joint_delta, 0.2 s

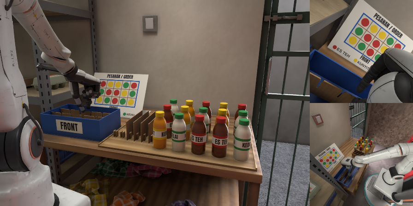R joints -33 -3 124 -53 32 56, 545 248 106, 10 1 -99, 99 8 10, 3, tips 21 48 177, 22 84 178, 9 62 97, -14 58 86, -31 56 78. Torso joints 385. Camera -200 -496 379, 86 45 -25, 46 -89 0

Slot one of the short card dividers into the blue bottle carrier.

R551473502673454276499t500501500i500500500m499500508r500497505l501499505
